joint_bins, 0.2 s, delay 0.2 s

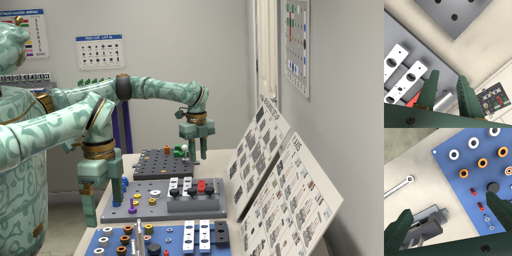R joints 124 53 -100 114 144 -114 107, 447 -239 167, 0 0 -100, 17 99 0, 110. L joints 108 51 -99 79 129 -106 9, 570 353 76, -1 0 -100, 80 60 -1, 28. Torso joints 271. Base. Camera 785 -1147 599, -15 95 -27, 99 14 -6

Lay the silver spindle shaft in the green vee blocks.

128 128 128 128 128 128 128 255 121 105 135 106 125 128 102 64 128 128 128 128
